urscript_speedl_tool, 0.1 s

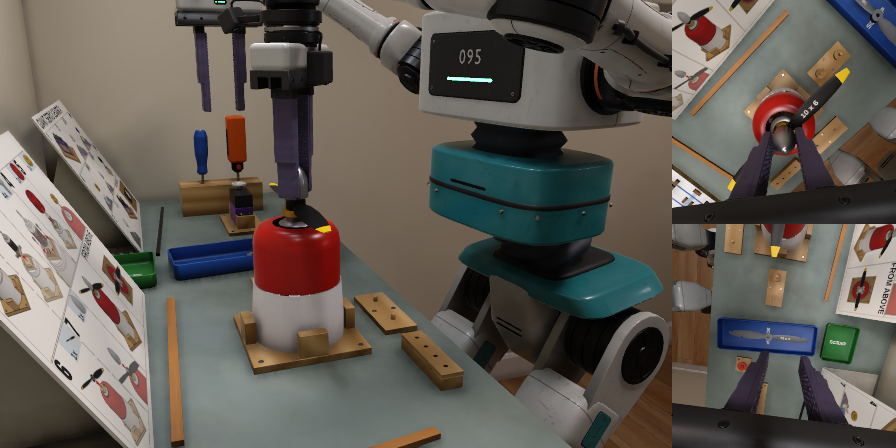R -182 73 931, 0 100 0, -94 0 -34, 42. L -50 152 682, 0 100 0, 32 0 95, 31. Base. Camera 360, 0 28 96, 100 0 0

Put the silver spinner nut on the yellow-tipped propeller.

speedl(in_tool([0.000, 0.000, 0.000, 0.00, 0.00, 0.00]), a=5) # right
rq_move(172) # right
speedl(in_tool([0.000, 0.000, 0.000, 0.00, 0.00, 0.00]), a=5) # left
rq_move(255) # left
set_base([0.000, 0.000, 0.00])
